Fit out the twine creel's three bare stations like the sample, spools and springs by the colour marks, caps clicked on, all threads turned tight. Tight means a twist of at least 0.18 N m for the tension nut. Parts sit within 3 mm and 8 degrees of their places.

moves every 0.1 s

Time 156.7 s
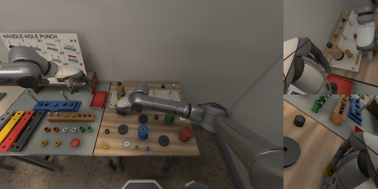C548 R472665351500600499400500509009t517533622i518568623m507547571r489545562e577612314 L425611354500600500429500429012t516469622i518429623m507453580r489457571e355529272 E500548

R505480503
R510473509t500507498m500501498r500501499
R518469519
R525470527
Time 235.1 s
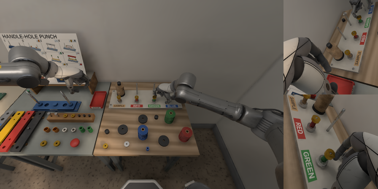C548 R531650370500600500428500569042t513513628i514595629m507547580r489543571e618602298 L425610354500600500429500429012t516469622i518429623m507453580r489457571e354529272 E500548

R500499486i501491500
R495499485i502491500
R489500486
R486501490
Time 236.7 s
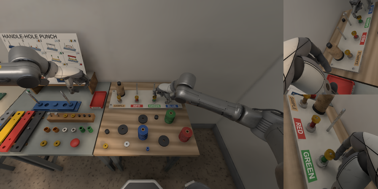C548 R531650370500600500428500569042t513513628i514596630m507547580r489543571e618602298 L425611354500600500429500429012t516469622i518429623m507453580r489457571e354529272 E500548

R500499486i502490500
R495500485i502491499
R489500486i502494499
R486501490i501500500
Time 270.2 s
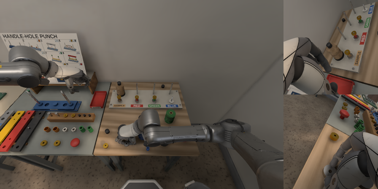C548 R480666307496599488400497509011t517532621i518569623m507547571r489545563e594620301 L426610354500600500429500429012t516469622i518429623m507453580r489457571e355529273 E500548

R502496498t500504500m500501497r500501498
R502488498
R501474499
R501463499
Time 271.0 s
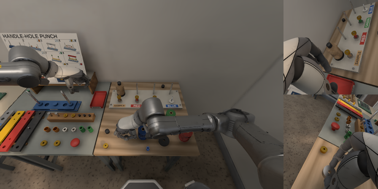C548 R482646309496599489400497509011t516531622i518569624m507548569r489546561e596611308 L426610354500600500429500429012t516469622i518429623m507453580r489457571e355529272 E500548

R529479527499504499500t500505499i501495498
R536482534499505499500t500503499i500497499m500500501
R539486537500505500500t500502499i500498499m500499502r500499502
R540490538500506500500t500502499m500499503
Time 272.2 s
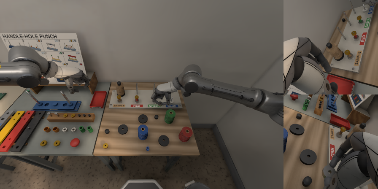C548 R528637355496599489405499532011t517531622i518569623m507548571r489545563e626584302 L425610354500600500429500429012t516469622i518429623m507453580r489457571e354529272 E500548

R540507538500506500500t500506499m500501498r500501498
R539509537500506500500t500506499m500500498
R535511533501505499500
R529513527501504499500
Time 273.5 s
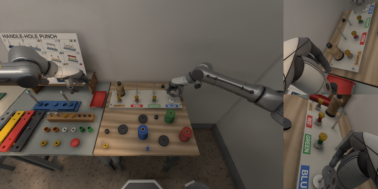C548 R549646376495599490409500542011t517531622i519569623m507548568r489546561e626584302 L425610354500600500429500429012t516469622i518429623m507453580r489457571e354529272 E500548

hold
R500499498
hold
hold
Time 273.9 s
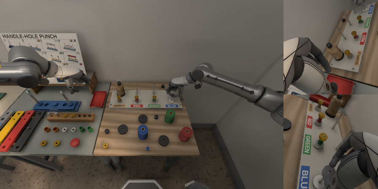C548 R549646376495599489409500542011t517531622i519569623m507548568r489546561e626584302 L425610354500600500429500429012t516469622i518429623m507453580r489457571e354529272 E500548

hold
R500502500
R501505500
R501506500
R500505499
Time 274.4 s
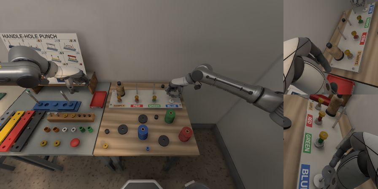C548 R549648376495599489409500542011t517531622i519569623m507548568r489546561e626585302 L425610354500600500429500429012t516469622i518429623m507453580r489457571e354529272 E500548

R500506499
R500507499t501505499i500496499r500500499
R501510499t501503499i500498499m500500501r500500501
R501512499m500500503r500499502
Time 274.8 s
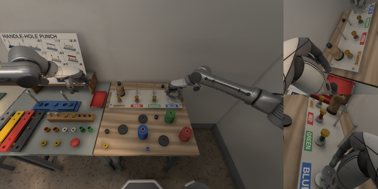C548 R549651376495599489409500542011t517531622i518569624m507548568r489546561e625587302 L425610354500600500429500429012t516469622i518429623m507453580r489457571e354529272 E500548

R500515499m500499504r500499503
R500516499t500502499r500499503
R500514499
R500509499
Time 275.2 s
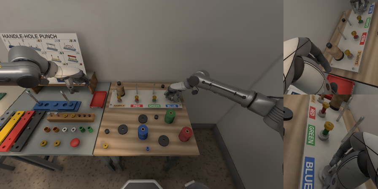C548 R549658376495599489409500542011t516531622i518570623m507547572r489545564e623590301 L425610354500600500429500429012t516469622i518429623m507453580r489457571e354529272 E500548

hold
R500500499i500498500m500500501
Rt500501500i500499500
Rt500499500i500501500m500500499
Rm500500499
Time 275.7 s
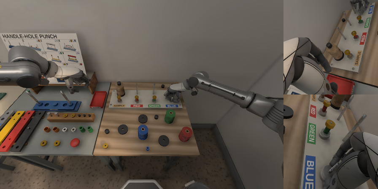C548 R549659376495599489409500542012t516530622i518570624m507547573r489545565e623591301 L425610354500600500429500429012t516469622i518429623m507453580r489457571e354529272 E500548

Rt500499500i500501500
Rt500499500i500502500
Rt500497500i500503500
R501498499t499495500i499504500
Ri499504500m500500502r500500501
R500495499t500498500m500500505r500499504
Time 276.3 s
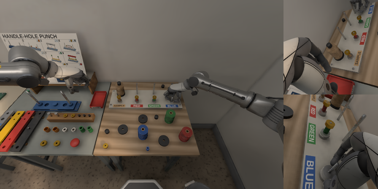C548 R549659376495599489409500542020t516525622i517575624m507547572r489545565e623591301 L425610354500600500429500429012t516469622i518429623m507453580r489457571e354529272 E500548

R499487498m500500506r500499505
R498479494500498500500t500503500i500497500m499500506r500499505
R494474487500495500500t501505500i501495500e505485503
R489473478499492500500
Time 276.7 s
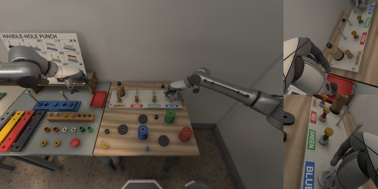C548 R548652374495599489408500539017t516527622i517573624m506547579r489544571e625587301 L425610354500600500429500429012t516469622i518429623m507453580r489457571e354529272 E500548

R483474468499488500500t500502500
R478477460499484500500
R476481456499482500500
R475485455499482500500t500503500i500496499m500500499r500500499
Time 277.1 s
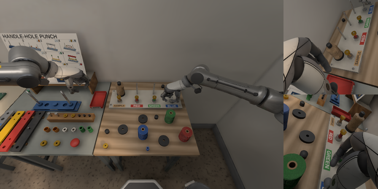C548 R540642359498599488402500520014t516529622i518571624m506547580r489544571e628583301 L425610354500600500429500429012t516469622i518429623m507453580r489457571e354529272 E500548

R474489454499482500500t500499500i499500500m500500501r500500501
R474492453499481500500t500501500
R474494452499481500500r500500501
R474495452499481500500
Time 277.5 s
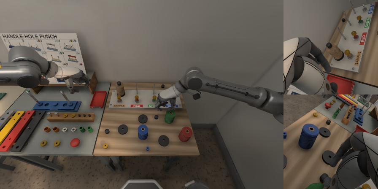C548 R530639341501599488400501494013t516530622i518572624m506547580r489544572e626583302 L425610354500600500429500429012t516469622i518429623m507453580r489457571e354529272 E500548

R474498452499481500500
R474500453498481500500e484506513
R474503453498482500500e482509513
R474506453499482500500e479512513
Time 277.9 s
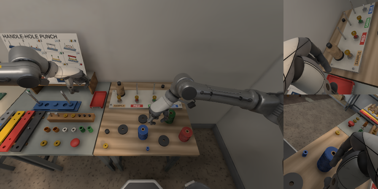C548 R519639322505599488405501469013t516531622i518572624m506547580r489544572e621586306 L425611354500600500429500429012t516469622i518429623m507453580r489457571e355529272 E500548

R475510453499482501500
R477514457499483501500
R481519464499486500500
R486523474500490500500
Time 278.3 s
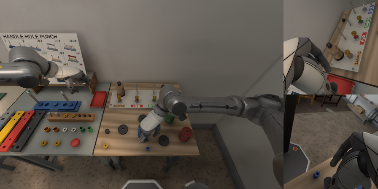C548 R511644306507599488414500449013t516531622i518572624m506547580r489544572e611593310 L425611354500600500429500429012t516469622i518429623m507453580r489457571e355529272 E500548

R493527485500494500500
R498528492
R500525496
R501518499500500501500
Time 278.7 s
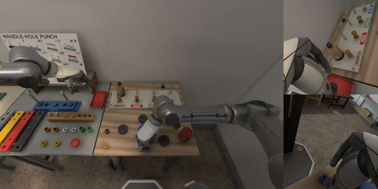C548 R508656300509599489418501443013t516531622i518572624m506547580r489544572e608600308 L425611354500600500429500429012t516469622i518429623m507453580r489457571e355529272 E500548

R501509499
hold
hold
R500504500
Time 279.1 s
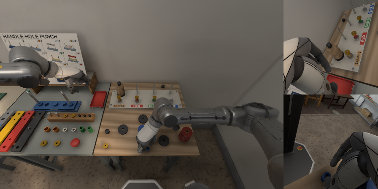C548 R508659300508599488418500443013t516531622i518572624m506547580r489544572e608602308 L425611354500600500429500429012t516469622i518429623m507453580r489457571e355529272 E500548

R500508500
R501510500
R501510499
R501509499
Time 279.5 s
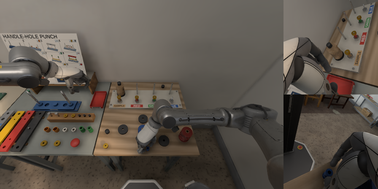C548 R508663301508599488418500443013t516531622i518572624m506547580r489544572e607603307 L425611354500600500429500429012t516469622i518429623m507453580r489457571e355529272 E500548

R501506499
hold
hold
Rt500501500i500498500
R501500499t501504500i501495500
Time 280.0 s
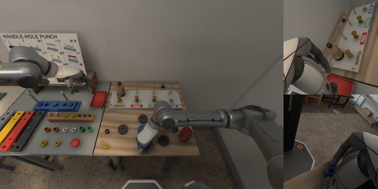C548 R508664301508599489418500443012t516531622i518571624m506547580r489544572e607604306 L425611354500600500429500429012t516469622i518429623m507453580r489457571e355529272 E500548

hold
Rt501504501i501495500
Rt500504501i500496500
Rt500502500i500497499m500500499r500500499
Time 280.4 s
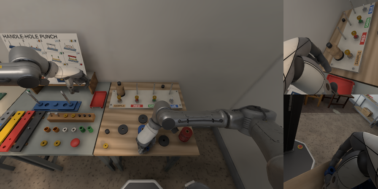C548 R508665301508599489418500443005t517536623i519566624m506547580r489544572e607604306 L425611354500600500429500429012t516469622i518429623m507453580r489457571e355529272 E500548

Rt500505498i500494497m500500497r500500497
Rt500504498m500500496
Rt500505498i501495498r500500497
Rt500505499i501496499m500500497r500500497
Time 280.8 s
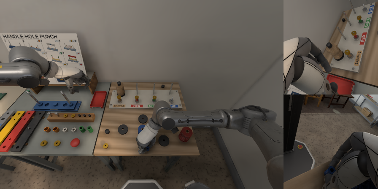C548 R508665301508599489418500443003t517536622i519564623m506547576r489544568e607604306 L425611354500600500429500429012t516469622i518429623m507453580r489457571e355529272 E500548

Rt500505499m500500497r500500497
Rt500504499m500500497r500500497
Rt500504499m500500497r500501497
Rt500504499i500495498m500500497r500501497
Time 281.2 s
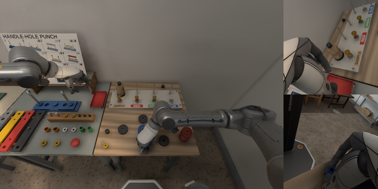C548 R508665301508599489418500443003t517537622i519565623m507547572r489544564e607604306 L425611354500600500429500429012t516469622i518429623m507453580r489457571e355529272 E500548

hold
Rt500504499m500501498r500501498
R501495499
R501488499
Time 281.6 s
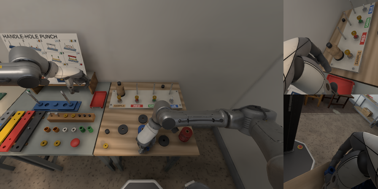C548 R508663301508599489418500443003t517537622i519564623m507548570r489546562e607604306 L425611354500600500429500429012t516469622i518429623m507453580r489457571e355529272 E500548

R501478500
R501470501
R504467506500501500500
R509468514500503500500
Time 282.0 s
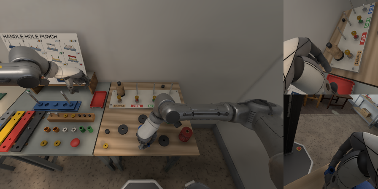C548 R509652303508599489418500443003t517537622i519564623m507548570r489546562e609598309 L425611354500600500429500429012t516469622i518429623m507453580r489457571e355529272 E500548

R516471526500506500500
R521473535500507500500
R524477540499508500500
R525481543499509500500
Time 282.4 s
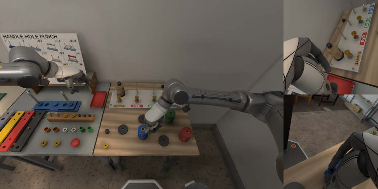C548 R517641317506599488412500453003t517537622i519564623m507548570r489546562e615588310 L425611354500600500429500429012t516469622i518429623m507453580r489457571e355529272 E500548

R526485544500509500500
R527487545500509499500
R527489545500509499500
R526491545500509500500
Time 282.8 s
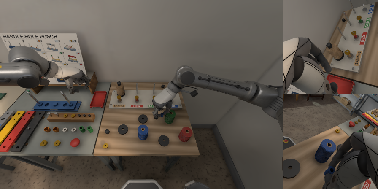C548 R527636336505599486407500464003t517537622i519564623m507548570r489546562e620581309 L425611354500600500429500429012t516469622i518429623m507453580r489457571e355529272 E500548

R527494545501509500500
R527496546501510500500
R527498546501510499500
R527501545500509499500
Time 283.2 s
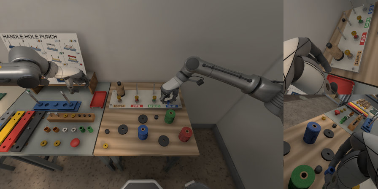C548 R538635355503599486403500477003t517537622i519564623m507548570r489546562e621579309 L425611354500600500429500429012t516469622i518429623m507453580r489457571e354529272 E500548

R526506545501509499500e491497509
R525510543501509500500
R522515536501508499500t500505499
R516519527501506499500t500505499
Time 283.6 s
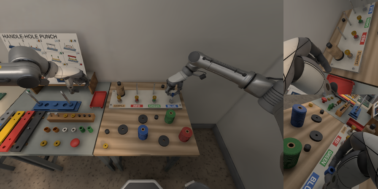C548 R547640372501599485401500489003t517537622i519564623m507548570r489546562e618579312 L425611354500600500429500429012t516469622i518429623m507453580r489457571e354529272 E500548

R510519516t500505499
R505516508t500504498
R501509502501501500500t500504498
R500503499t500504498i501496499
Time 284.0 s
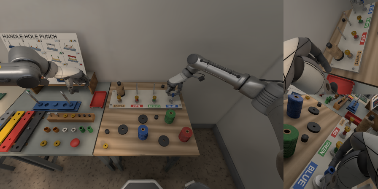C548 R549646376501599486400500492003t517537622i519564623m507548570r489546562e615582313 L425611354500600500429500429012t516469622i518429623m507453580r489457571e354529272 E500548

R500500498t500504499
Rt500504499
Rt499504499
R500502499t499504499
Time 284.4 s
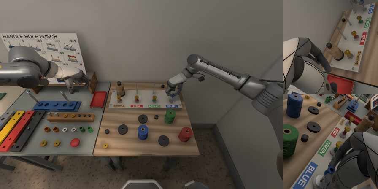C548 R549646376501599486400500492003t517537622i519564624m507548570r489546562e615582313 L425611354500600500429500429012t516469622i518429623m507453580r489457571e354529272 E500548

R499505499t499504499
R499506499t499504499
R500505499t499504499
R501506499t499504499
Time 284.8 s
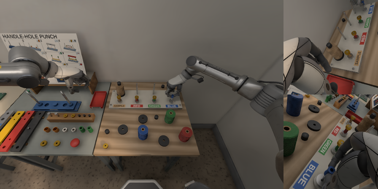C548 R549648376501599486400500492003t517537622i519564624m507548570r489546562e614583313 L425611354500600500429500429012t516469622i518429623m507453580r489457571e354529272 E500548

R501508498t499504499
R501510499t499505499
R501512499t499505498
R501512499t499505498
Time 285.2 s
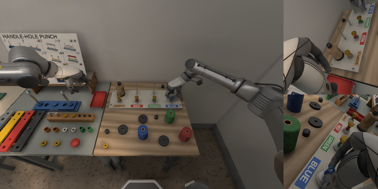C548 R549653376501599486400500492003t517537622i519564624m507548570r489546562e613586312 L425611354500600500429500429012t516469622i518429623m507453580r489457571e354529272 E500548

R500512499t499504498
R500509499t499504499
R500505499t499503499
Rt500501500i500499500
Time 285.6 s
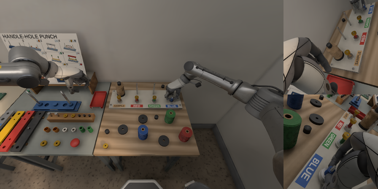C548 R549656376501599486400500492003t517536622i519564624m507548570r489546562e612588312 L425611354500600500429500429012t516469622i518429623m507453580r489457571e354529272 E500548

Rt500501500i500501500
Rt500499500
Ri500501500
R501499498t500499500i500501500
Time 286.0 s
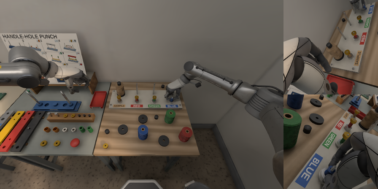C548 R549657376501599486400500492005t517535622i519566624m507548570r489546562e612588312 L425611354500600500429500429012t516469622i518429623m507453580r489457571e354529272 E500548

Rt500497500i500504500
Rt499495500i499505500m500499503r500499503
Rt499496500m500499506r500499505
R500497500m500500507r500499506
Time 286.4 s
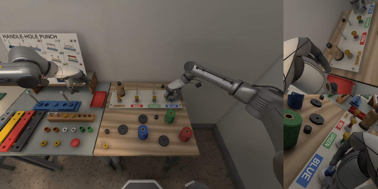C548 R549656376501599486400500492012t516531622i518570624m507547574r489545565e612588312 L425611354500600500429500429012t516469622i518429623m507453580r489457571e354529272 E500548

R500489499m500500506r500499506
R499480498t500498500i500502500m500500504e503488503
R495475494t499495500i499505499r500499503
R487475489m500500502
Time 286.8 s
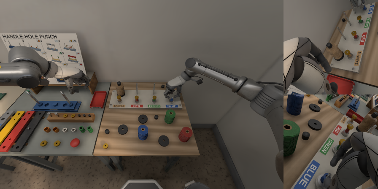C548 R548649374501599486400500492016t516528622i518574623m507547579r489543571e614584312 L425611354500600500429500429012t516469622i518429623m507453580r489457571e354529272 E500548

R477478482501500501500i499503500
R468482475
R462486470501500500500
R459489468502500500500
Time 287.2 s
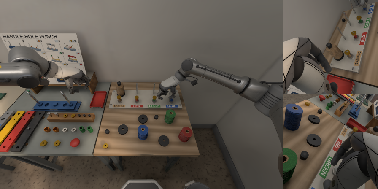C548 R534642364502599488400501492019t516526622i517576624m507547580r489543571e616582311 L425611354500600500429500429012t516469622i518429623m507453580r489457571e354529272 E500548

R457493467
R457496466501499501500e493504504
R457497466502499501500
R458498467502500501500
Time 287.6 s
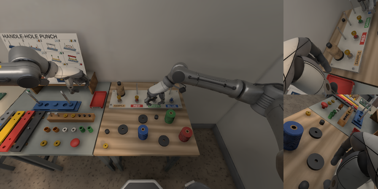C548 R516640351501600491400501491019t516526622i517576624m507547580r489543571e614583313 L425611354500600500429500429012t516469622i518429623m507453580r489457571e355529272 E500548

R457500467502500501500
R458501467
R458502466502500501500
R458503466
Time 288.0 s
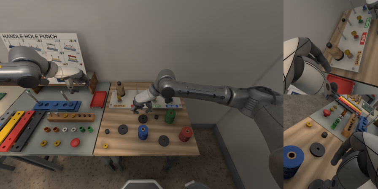C548 R499641338501600493400500491019t516526622i517576624m507547580r489543571e606589316 L425611354500600500429500429012t516469622i518429623m507453580r489457571e355529272 E500548

R458505466502500501500
R458506467502500501500
R458507467502500501500
R459508467502500501500
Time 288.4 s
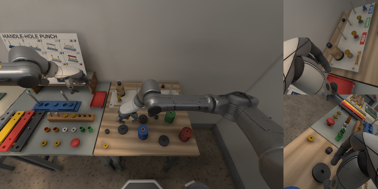C548 R481644325501600495400500491019t516526622i517576624m507547580r489543571e594598318 L425611354500600500429500429012t516469622i518429623m507453580r489457571e355529272 E500548

R459509467502500501500
R459512467502500501500
R460514468502500501500
R462517469502499501500
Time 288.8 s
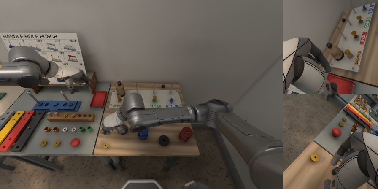C548 R464650312500600498400500491019t516526622i517576624m507547580r489543571e578608317 L426611354500600500429500429012t516469622i518429623m507453580r489457571e355529272 E500548

R466520473502499501500
R473522478502500501500
R483521485
R492518491
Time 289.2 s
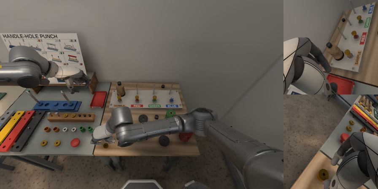C548 R454658304500600499400500491019t516526622i517576624m507547580r489543571e566616312 L426611354500600500429500429012t516469622i518429623m507453580r489457571e355529273 E500548

R498510497
R500503499
hold
hold
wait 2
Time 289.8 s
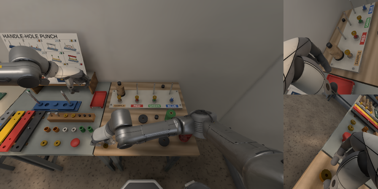C548 R453660304500600500400500491019t516526622i517576624m507547580r489543571e566618311 L426611354500600500429500429012t516469622i518429623m507453580r489457571e355529273 E500548

R502499499
hold
hold
R501500500
R501503500501500499500
